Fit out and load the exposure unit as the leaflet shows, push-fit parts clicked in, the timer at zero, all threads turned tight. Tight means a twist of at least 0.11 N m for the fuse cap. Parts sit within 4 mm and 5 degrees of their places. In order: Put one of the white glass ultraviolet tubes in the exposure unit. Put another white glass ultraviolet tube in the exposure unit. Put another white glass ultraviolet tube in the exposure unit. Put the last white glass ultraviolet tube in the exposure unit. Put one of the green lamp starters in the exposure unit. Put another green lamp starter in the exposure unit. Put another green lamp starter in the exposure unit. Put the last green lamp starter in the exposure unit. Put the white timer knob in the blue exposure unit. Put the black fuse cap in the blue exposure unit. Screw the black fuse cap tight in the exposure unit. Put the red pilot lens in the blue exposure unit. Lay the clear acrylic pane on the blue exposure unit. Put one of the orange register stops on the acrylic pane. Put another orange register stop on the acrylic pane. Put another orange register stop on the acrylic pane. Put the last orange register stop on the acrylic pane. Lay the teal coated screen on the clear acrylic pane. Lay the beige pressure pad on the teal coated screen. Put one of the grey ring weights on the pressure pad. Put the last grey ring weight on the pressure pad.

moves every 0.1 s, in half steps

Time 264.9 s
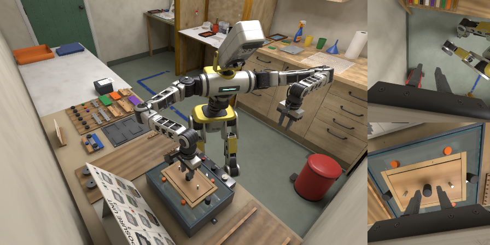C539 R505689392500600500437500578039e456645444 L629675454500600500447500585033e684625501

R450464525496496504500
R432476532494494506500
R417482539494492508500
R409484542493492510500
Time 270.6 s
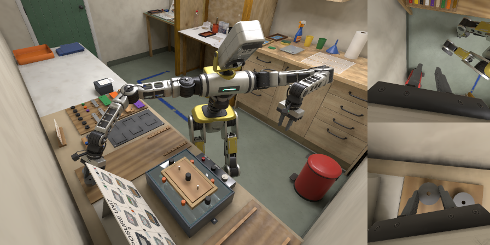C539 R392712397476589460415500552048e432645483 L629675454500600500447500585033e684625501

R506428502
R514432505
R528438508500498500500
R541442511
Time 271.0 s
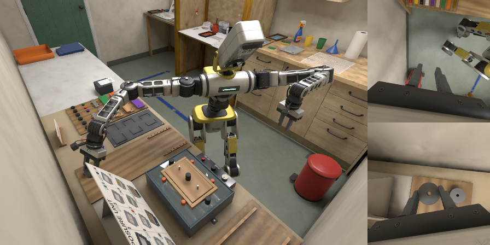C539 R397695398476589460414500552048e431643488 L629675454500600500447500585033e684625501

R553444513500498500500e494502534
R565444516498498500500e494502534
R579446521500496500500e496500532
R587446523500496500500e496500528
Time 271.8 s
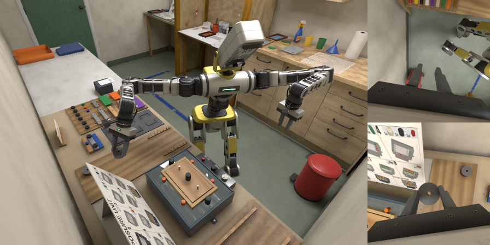C539 R433673408477588458412500548048e430643499 L629675454500600500447500585033e684625501

R602460510500496500500
R604464502502494498500
R607468495502494498500
R607472489500496500500
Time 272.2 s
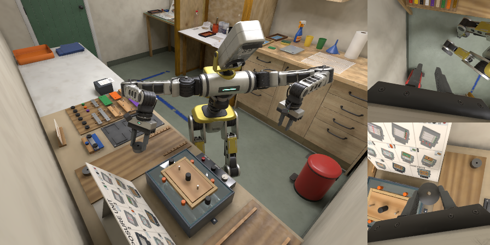C539 R452667408479588458411500545048e431642491 L629675454500600500447500585033e684625501

R605476480500496500500
R604480472500494498500
R603486462e534486408
R599490456500496500500
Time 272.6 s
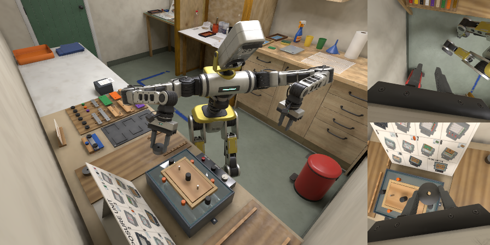C539 R478662401480588458409500542048e436640471 L629675454500600500447500585033e684625501

R595492450
R594498446500496500500
R592502444500494500500
R592506444
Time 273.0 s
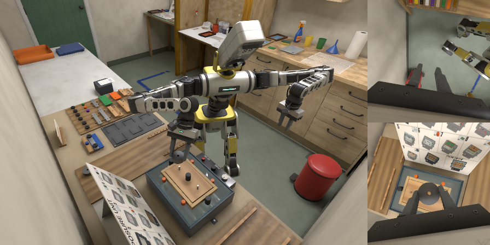C539 R498662389481589458408499539048e449638451 L629675454500600500447500585033e684625501

R588514445498496500500
R579524449498496500500
R565540458498496500500
R550556469
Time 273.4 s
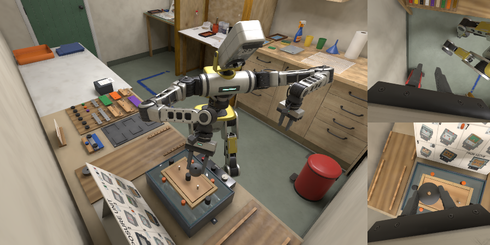C539 R513668380482588457407499537048e463639439 L629675454500600500447500585033e684625501

R527572484e513520491
R508578495
R498564500
R498544502
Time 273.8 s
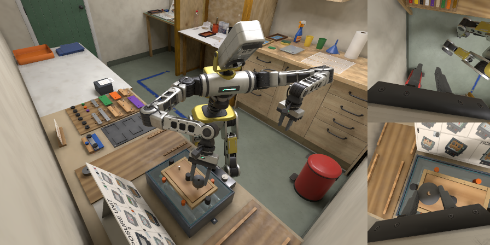C539 R517683377482588456407500537048e465644438 L629675454500600500447500585033e684625501

R498520502
hold
R500498500
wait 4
R500502502
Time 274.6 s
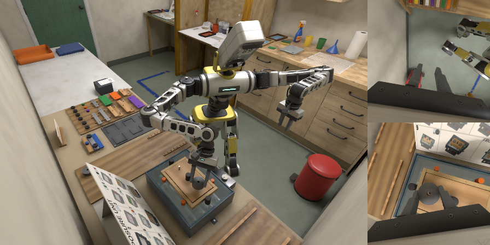C539 R516686377482588456407500537048e464645438 L629675454500600500447500585033e684625501

R500508504
R500512504
R500510502
R500510500
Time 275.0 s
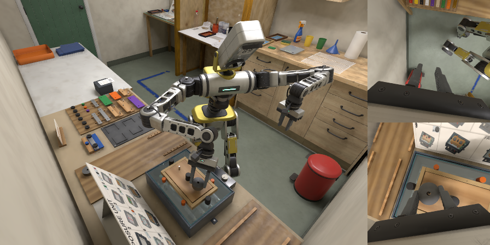C539 R516689378482588456407500537048e464646438 L629675454500600500447500585033e684625501

R500510500
hold
hold
hold
hold
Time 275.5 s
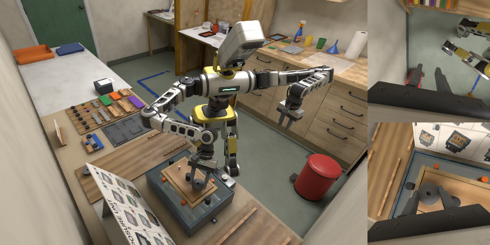C539 R516690378482588456407500537048e464647438 L629675454500600500447500585033e684625501

R500502500
R500508500
R500514502
R502516502
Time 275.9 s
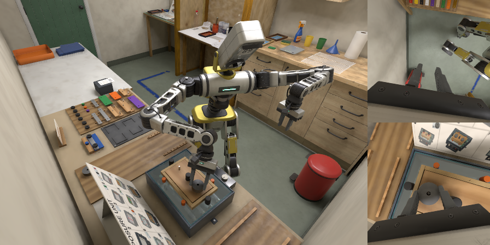C539 R516693378482588456407500537048e464648438 L629675454500600500447500585033e684625501

R502514500
R500510500
R500504500
hold
hold
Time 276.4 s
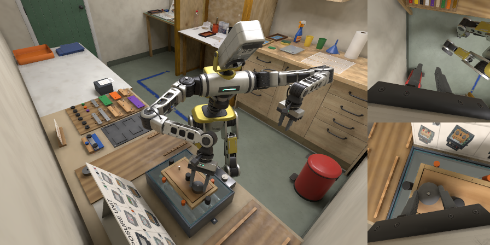C539 R517695378482588456407500537048e464649438 L629675454500600500447500585033e684625501

R500502500500500500513
hold
hold
hold
R500492502
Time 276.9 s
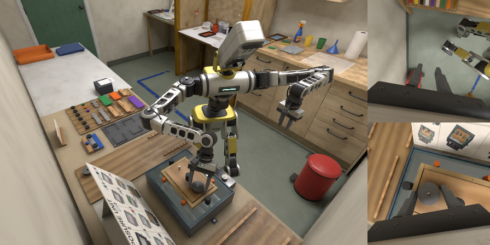C539 R517695378483588456407500537061e464649438 L629675454500600500447500585033e684625501

R498478506
R489464511
R475460516
R455466521502502498505
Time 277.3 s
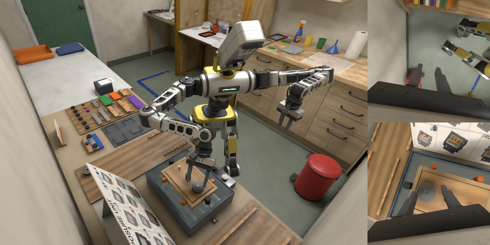C539 R514688380482588456407500537061e461647440 L629675454500600500447500585033e684625501

R436478524502506498500
R422490527504506500500
R408498530504508500500
R400502532504508498500
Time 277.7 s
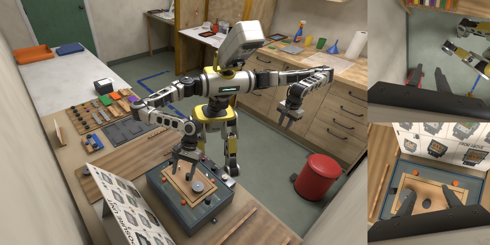C539 R497685386481589459409500541066e449645451 L629675454500600500447500585033e684625501

R398504532502508498500
R400504530502508498500
R400506530504508498500
R398508530504508498500
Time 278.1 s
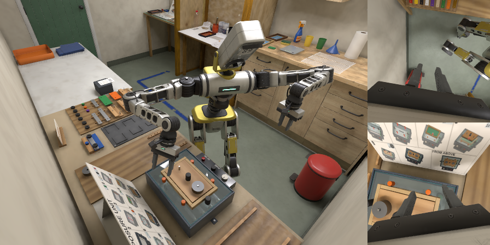C539 R478686392481590461411501546066e438645467 L629675454500600500447500585033e684625501

R398508530502508500500
R398508530502508500500
R398510530504508498500
R398512530504508498500
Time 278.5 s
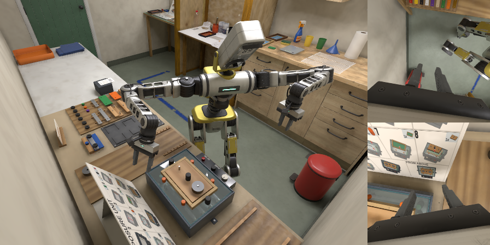C539 R455688399479591464414500551066e432643483 L629675454500600500447500585033e684625501

R398512530502508498500
R400512530502508498500
R400514530502508500500e495500542
R398516528502508500500e496502534
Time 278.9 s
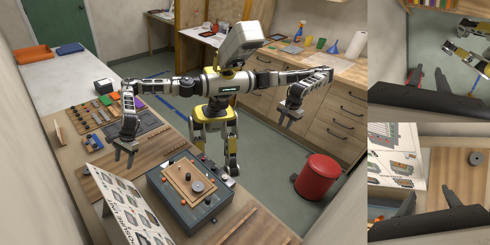C539 R433691405479592468417500556066e431642495 L629675454500600500447500585033e684626501

R398516528502508498500e498500526
R400516528502508498500e499498518
R400518528504508498500
R400518528502508498500
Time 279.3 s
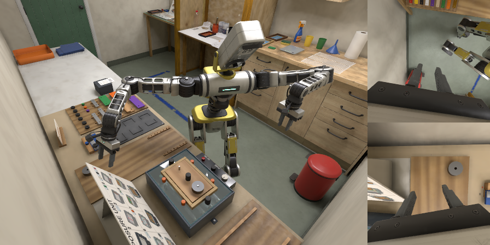C539 R407695412478593472421500562066e430642499 L629675454500600500447500585033e684625501

R404520526502508500500
R410524525502508500500
R421532519502506500500
R439534510
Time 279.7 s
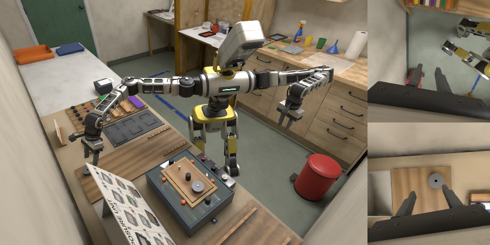C539 R388701417478594474425500566066e430642497 L629675454500600500447500585033e684625501

R464534504
R484524499
R494510500
hold
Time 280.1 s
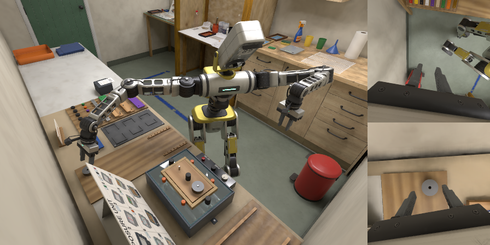C539 R382706418477594474425500566066e431642494 L629675454500600500447500585033e684625501

hold
hold
hold
R500512498
R498524498
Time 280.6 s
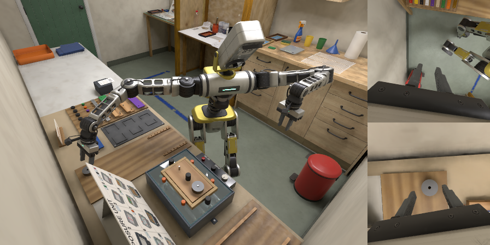C539 R382706418477594474425500566066e431642493 L629675454500600500447500585033e684625501

R494536496
R494544494
R494544494
R496538496500502500490
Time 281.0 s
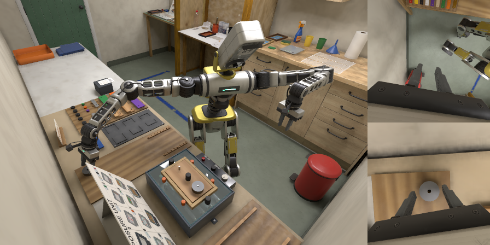C539 R381716417477594474425500566066e431644489 L629675454500600500447500585033e684625501

R496522498
R500508498
R500502500
hold
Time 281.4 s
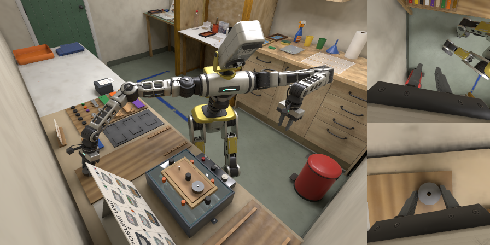C539 R381719416477594474425500567056e431644487 L629675454500600500447500585033e684625501

R500500500500500500496
hold
hold
R500500500500500500460
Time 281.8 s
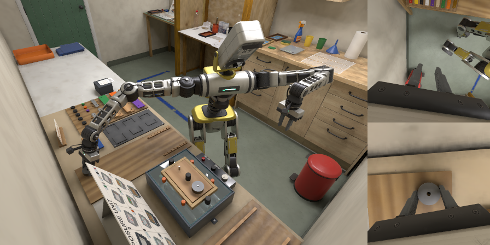C539 R381719416477594474425500567052e431644487 L629675454500600500447500585033e684625501

R500500500500500500460
R500500500500498500490
R500500500500498500490
R500500500500500500490
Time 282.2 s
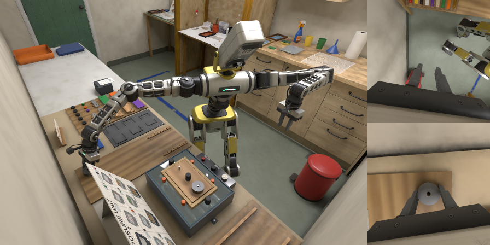C539 R381719416477594474425500566051e431644487 L629675454500600500447500585033e684625501

hold
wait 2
R504482496
R510466495
R524452493500498500500
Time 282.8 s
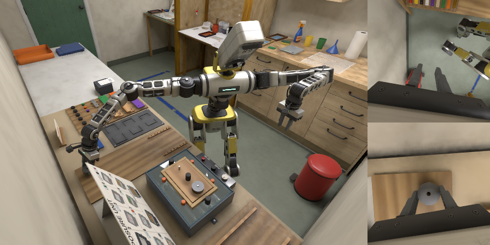C539 R382714416477594475425500566051e431644489 L629675454500600500447500585033e684625501

R541448492500496500500
R555452491500494500500
R565462490500492498500e496498530
R581464489500490498500e498500528
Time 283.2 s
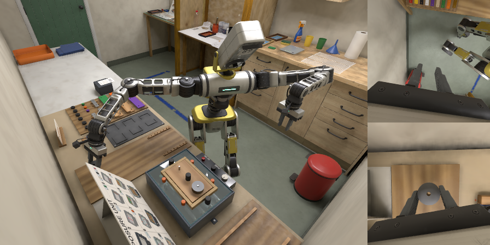C539 R395705413479594473422500562051e431642495 L629675454500600500447500585033e684625501

R593462488500490500500e499500524
R601462488500488500500
R605464488500488500500
R607466489500488498500
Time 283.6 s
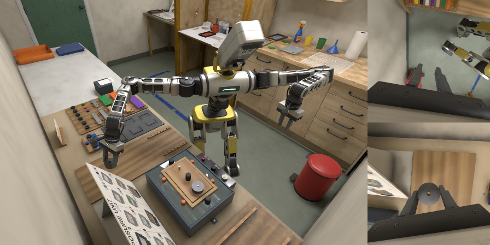C539 R417697411480594472417499555051e430642499 L629675454500600500447500585033e684625501

R609466489500486498500
R609468487500486498500
R609468487500488500500
R609468489500488500500
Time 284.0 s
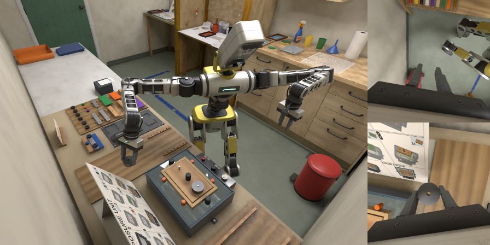C539 R441690408483594470412500547051e431642495 L629675454500600500447500585033e684625501

R609468489500488498500
R607470489500488498500
R609470489500490500500
R609470489500492500500
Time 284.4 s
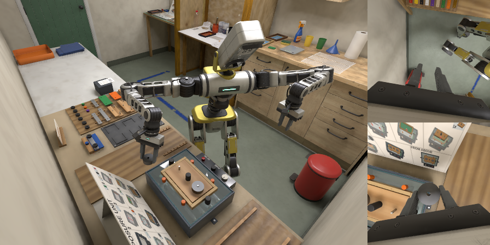C539 R465683406486594468408500540051e432643484 L629675454500600500447500585033e684625501

R609472489500492500500
R609478489e529496418 Le500500500
R607484489
R595502490
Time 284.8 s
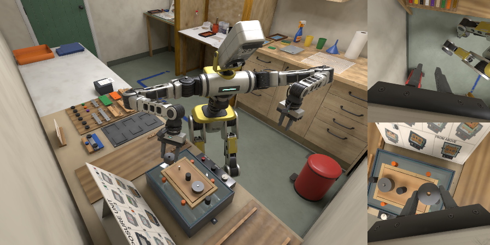C539 R486679404487594468407500537051e439642466 L629675454500600500447500585033e684625501

R578524495
R546536497
R518536499500498498500
R504522500
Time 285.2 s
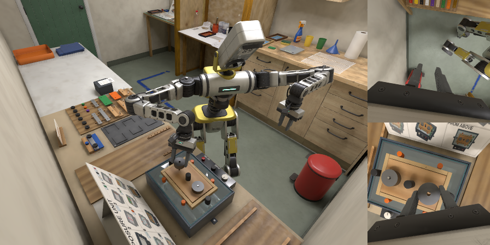C539 R497687403488594468407500537051e443644458 L629675454500600500447500585033e684625501

hold
hold
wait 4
R498504502
R498510502
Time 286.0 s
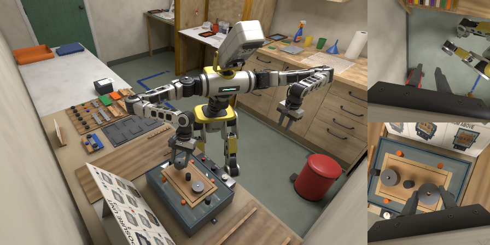C539 R497687403488594468407500537051e443645459 L629675454500600500447500585033e684625501

R498512502
R500508500
R500508500
R500510500
